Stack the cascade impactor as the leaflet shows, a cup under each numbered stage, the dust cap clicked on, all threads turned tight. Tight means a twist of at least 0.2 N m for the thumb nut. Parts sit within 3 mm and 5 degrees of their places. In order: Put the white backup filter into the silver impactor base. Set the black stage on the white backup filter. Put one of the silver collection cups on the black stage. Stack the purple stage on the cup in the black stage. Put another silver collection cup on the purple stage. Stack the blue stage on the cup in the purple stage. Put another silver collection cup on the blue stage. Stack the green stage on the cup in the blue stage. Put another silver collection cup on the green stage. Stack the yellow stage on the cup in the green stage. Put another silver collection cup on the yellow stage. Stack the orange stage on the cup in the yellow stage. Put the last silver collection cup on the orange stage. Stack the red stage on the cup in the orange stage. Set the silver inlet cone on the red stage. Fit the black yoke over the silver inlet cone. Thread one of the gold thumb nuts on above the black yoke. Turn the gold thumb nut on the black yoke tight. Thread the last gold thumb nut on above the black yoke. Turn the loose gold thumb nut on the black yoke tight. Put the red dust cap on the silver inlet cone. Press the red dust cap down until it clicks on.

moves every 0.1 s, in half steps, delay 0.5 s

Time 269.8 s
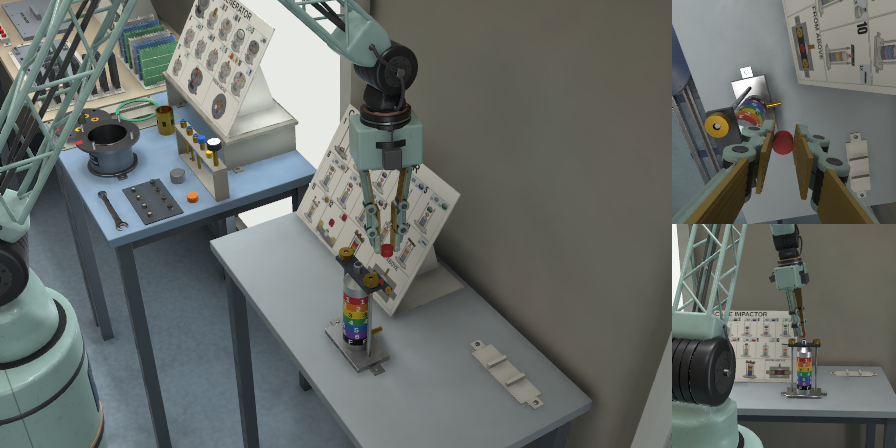C538 R522735554504599485597499523023e434575539

R489518493
R497508497498500501500
R500500500
hold
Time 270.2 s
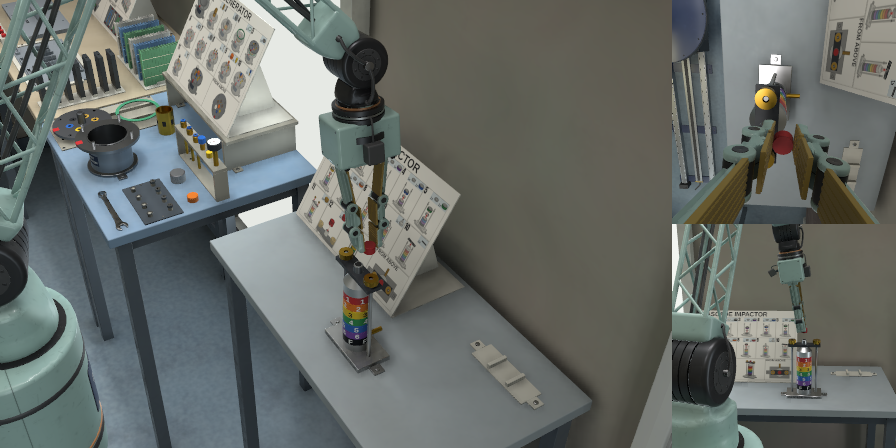C538 R512730546508599487588499547023e421567533

R500500500
R500510500
R502518499
R502518499
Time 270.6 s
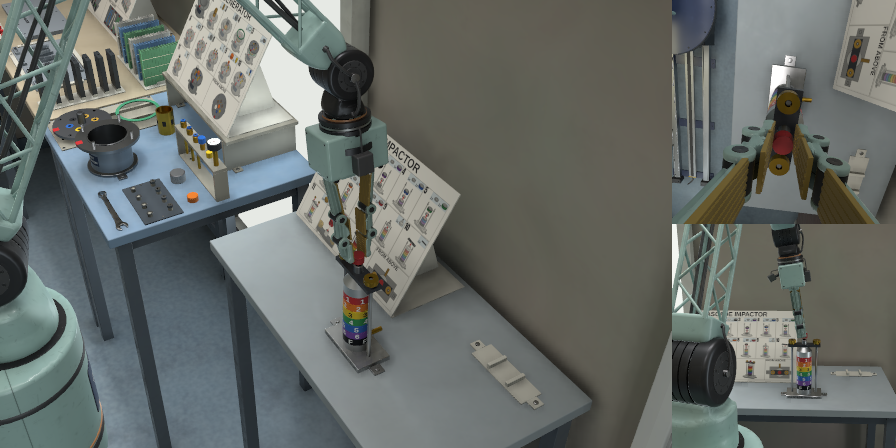C538 R508733544508599487586500552023e420567532

R500514500
R498512501
R500510500
R500506500
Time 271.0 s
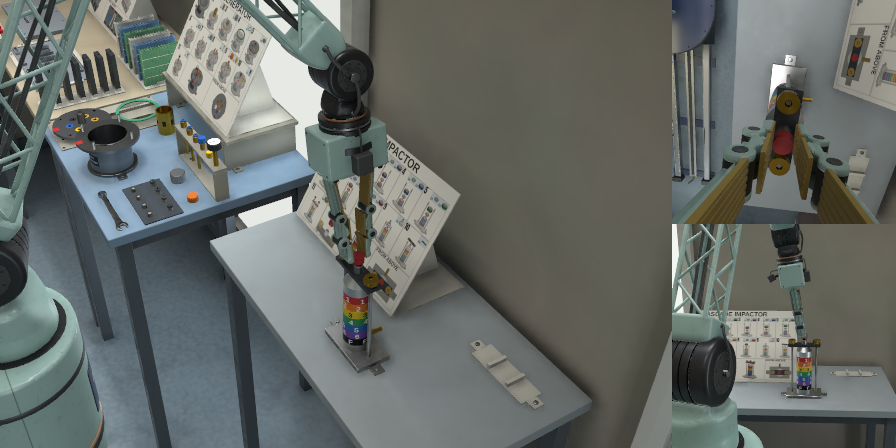C538 R508734544508599487586500551023e422567533

hold
hold
R500502500500500500510
R500502500500500500508
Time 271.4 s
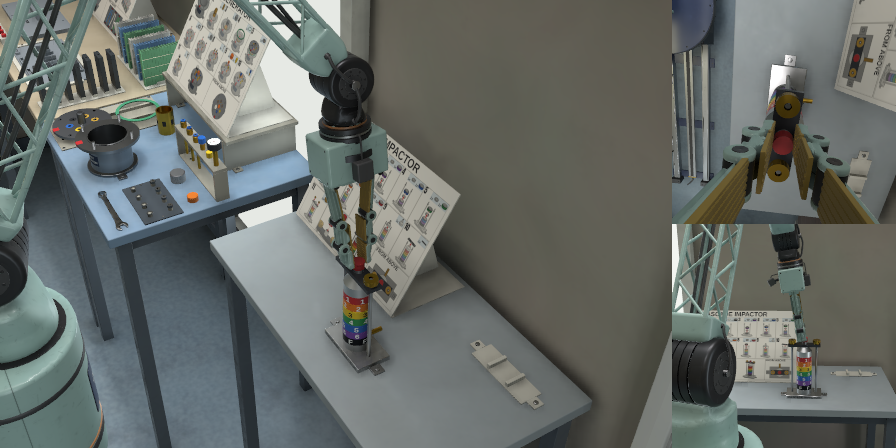C538 R508737544508599487586500551023e423568533

hold
hold
R502500499501500502500
R501496497505500503500
R505494494508500506500
